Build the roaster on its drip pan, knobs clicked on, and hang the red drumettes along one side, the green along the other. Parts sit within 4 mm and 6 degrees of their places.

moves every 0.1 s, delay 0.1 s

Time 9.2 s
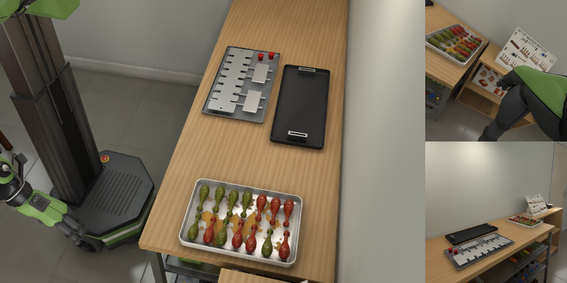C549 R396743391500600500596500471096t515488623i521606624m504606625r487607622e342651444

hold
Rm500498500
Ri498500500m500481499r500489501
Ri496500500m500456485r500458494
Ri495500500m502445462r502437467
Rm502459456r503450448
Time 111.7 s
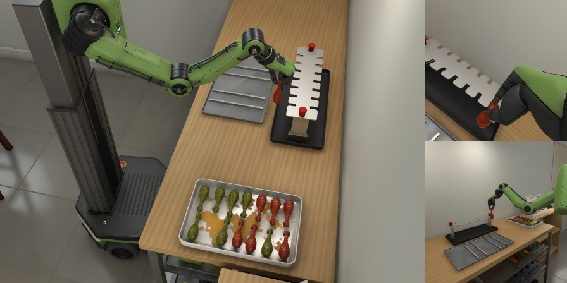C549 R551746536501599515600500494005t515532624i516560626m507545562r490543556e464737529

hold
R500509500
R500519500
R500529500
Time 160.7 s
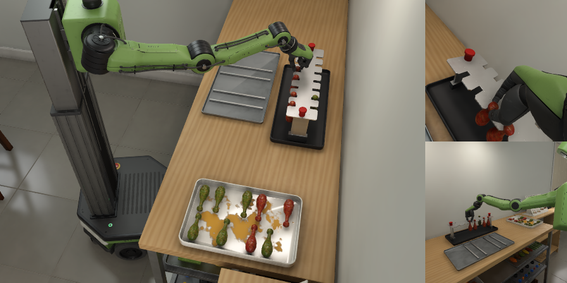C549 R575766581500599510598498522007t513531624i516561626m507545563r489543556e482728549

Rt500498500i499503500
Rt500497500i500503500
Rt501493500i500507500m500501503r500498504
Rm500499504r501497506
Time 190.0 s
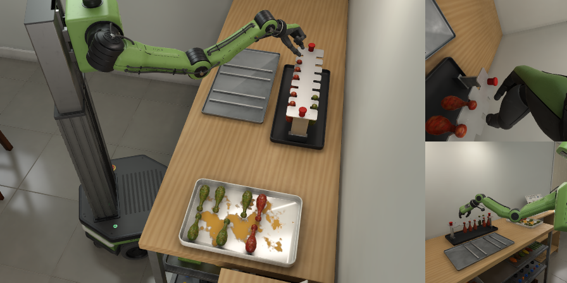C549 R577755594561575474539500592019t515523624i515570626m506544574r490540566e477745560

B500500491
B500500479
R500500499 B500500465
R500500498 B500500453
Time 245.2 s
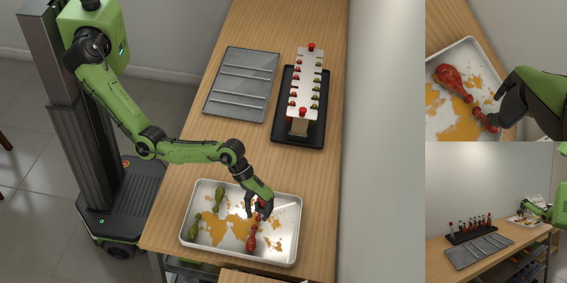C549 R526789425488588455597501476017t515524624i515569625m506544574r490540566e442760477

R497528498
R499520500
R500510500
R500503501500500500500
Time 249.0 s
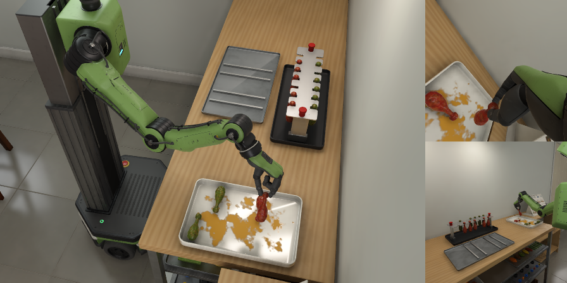C549 R534765436492591460597499478005t516532624i517559625m507545563r490543556e451751479

R526480555511497497500t502520493
R524480556510497497500t502521493i502480492
R522481557510496498500t503521492
R521481558510496498500t503522492i504479491
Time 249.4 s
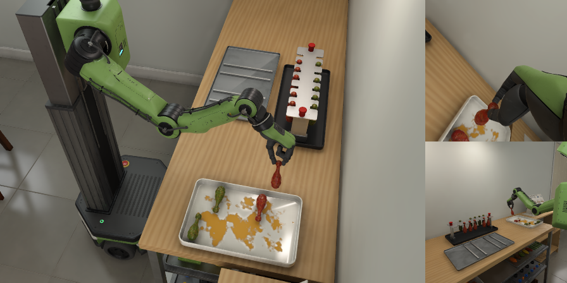C549 R546756463498597476599498483005t515532624i516559625m507545562r490543556e462745492

R519481559510496498500
R516480559509496499500t503522492i504478491
R514480559509496499500t503523491i503477490
R512480560509496499500
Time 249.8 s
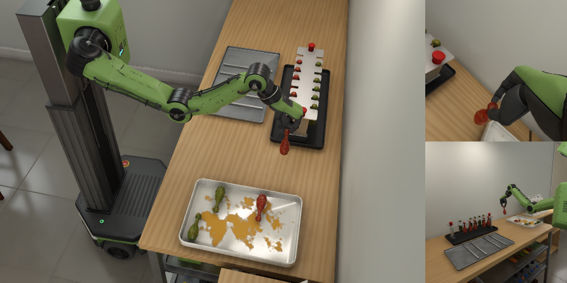C549 R552748485500599488599498488005t516532624i518559625m507545562r490543556e467741501

R510481561508495499500t503524490
R508481562508495499500t503525490i504476489
R504484562508495500500
R502486562508495500500t503525490i504475489
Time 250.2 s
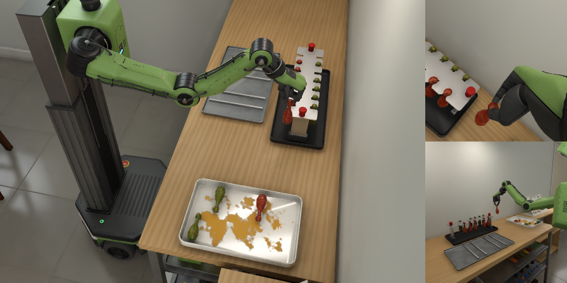C549 R556740511502600500600498495005t516533624i518559625m507545562r490543556e472735514

R499493560507495500500t504525490i501474488
R497500555506495500500t506525490i501474487
R496504543505495500500
R497504531504497500500
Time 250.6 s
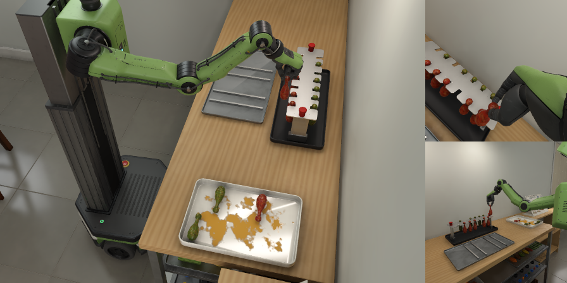C549 R556738536501599510600499502005t515533624i516559625m507545562r490543556e472733526

R498503516i505475488
hold
hold
hold
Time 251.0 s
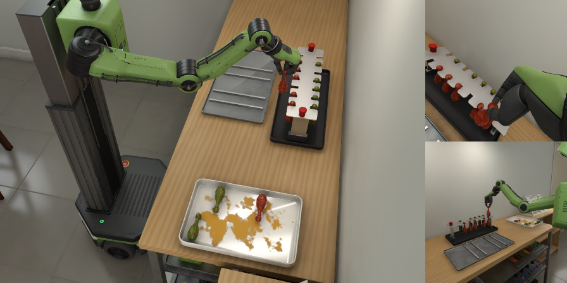C549 R555739541501599513600499504005t517532624i516559625m507545562r490543556e472734531

B500500505
B500500518
R500500502 B500500534
B500500541
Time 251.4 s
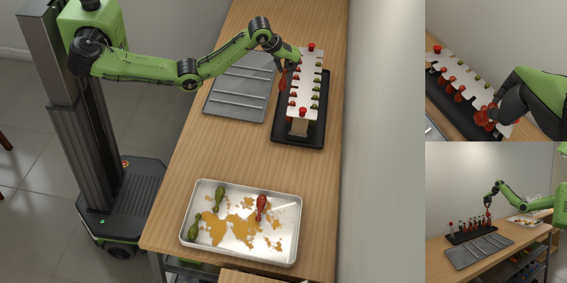C549 R556739550500599513600498509005t517532624i516559625m507545562r490543556e473735535

B500500533
hold
R499499497500500500500
hold
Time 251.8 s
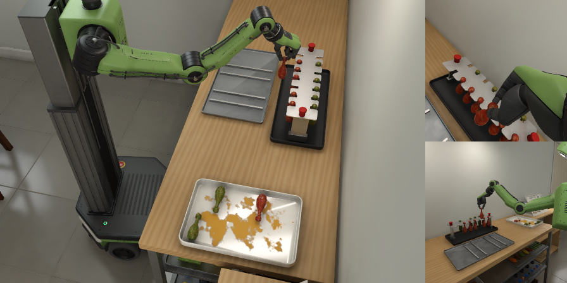C549 R557739561499599513599499515005t517532624i516559625m507545562r490543556e475734541

hold
hold
hold
Rt502526489
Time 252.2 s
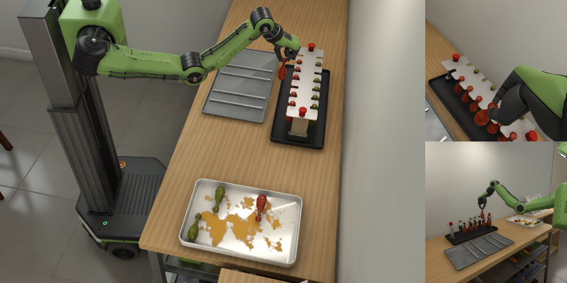C549 R557739560499599513599499515005t517532624i516559625m507545562r490543556e475735541

hold
hold
hold
R500512500
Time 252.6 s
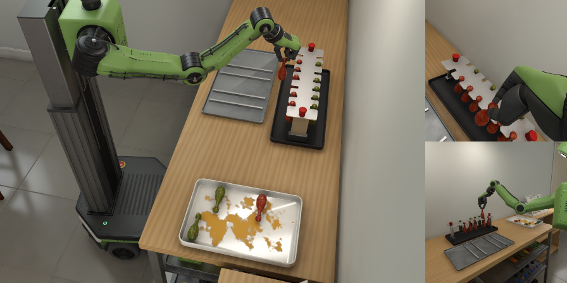C549 R557739560499599513599499515005t516533624i516559625m507545562r490543556e475735541

R501525500
R501540500501499500500
R501547500
R499543500
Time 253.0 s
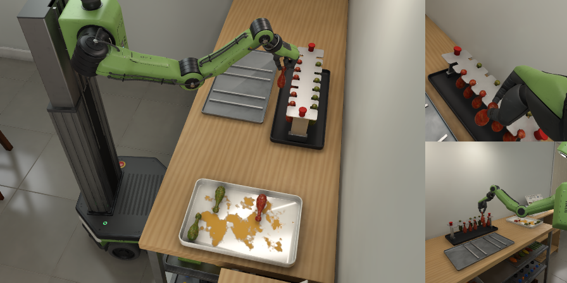C549 R557754560499599514599499516005t516533624i516559625m507545562r490543556e471744541

R498531500
R498516500
R499505500
R500500500
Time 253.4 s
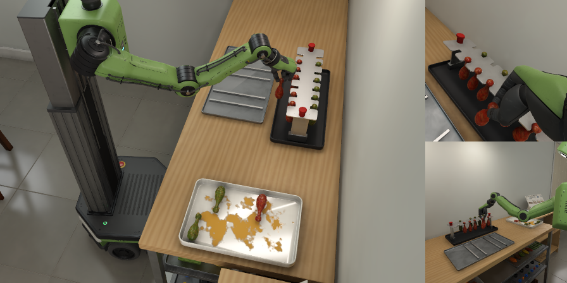C549 R556763560499599514599498516005t516533624i516559625m507545562r490543556e469749541

hold
R501500500
R508501499498499500500
R515502497497499500500
R518503496496499499500
R519504496496499499500t501526489
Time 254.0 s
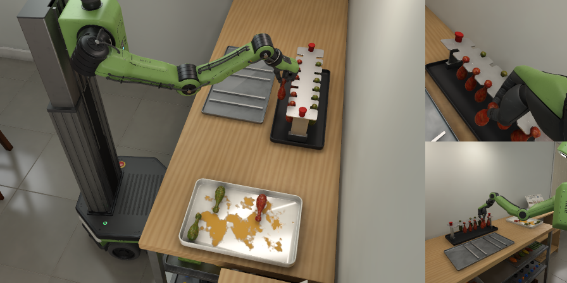C549 R561764559499599511599499517005t516533624i516559625m507545562r490543556e471744539

R517502496
R514501496499501499500
R512502497500502499500
R509503497500502500500t502520493i504480492
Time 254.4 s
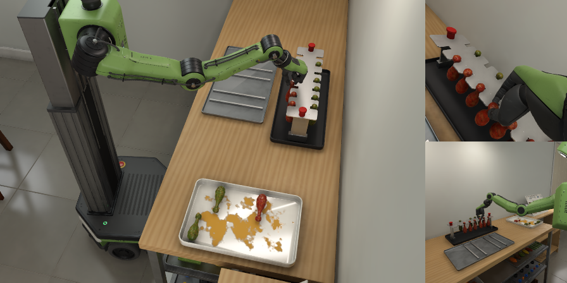C549 R567765558500600508598499517004t515533624i516559625m507545562r490543556e475737538

R505501498t500507498i501493498
Rt500499500i499501500
R501499500500500499500t501498500i498502500
Rt501497500i499503500
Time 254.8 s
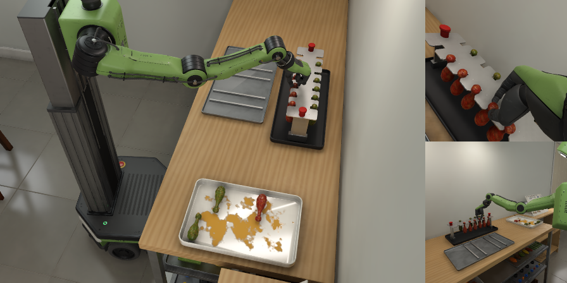C549 R569766557500600508599499516007t515531624i516561626m507545562r490543556e475735537

R500500500t500497500i499503500
Rt500493500i499508500m500499505r500498504
Rm500499504r500499505
Rm500499508r500499505
